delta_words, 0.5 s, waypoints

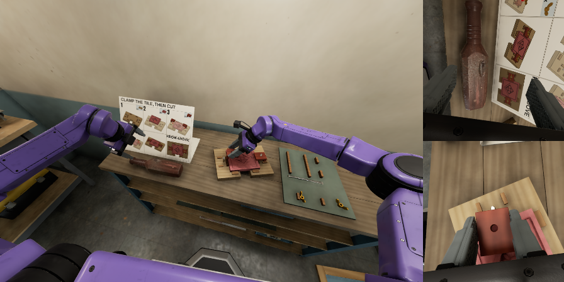R 97 526 421, -56 82 7, 12 0 99, 43. L -319 444 390, 4 92 39, 33 -38 87, 94. Base. Camera 649, 0 73 68, 100 0 0

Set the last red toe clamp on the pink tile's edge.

R left 34 down 18 away 2 ccw 12 tipleft 1 close 10 L near 1 B500500499
